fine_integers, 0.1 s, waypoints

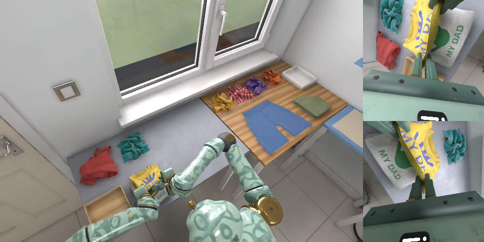R 507 7 134, 58 14 -81, 82 -10 57, 8. L 500 108 133, 57 -12 -81, -82 -9 -56, 8. Base. Camera 188 162 1049, 49 -37 -79, -56 -83 5
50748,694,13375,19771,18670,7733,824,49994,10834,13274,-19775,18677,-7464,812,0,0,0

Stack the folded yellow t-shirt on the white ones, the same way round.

50191,859,12566,19793,18857,7533,437,49452,11002,12026,-19775,18673,-7453,613,-15,-1,0
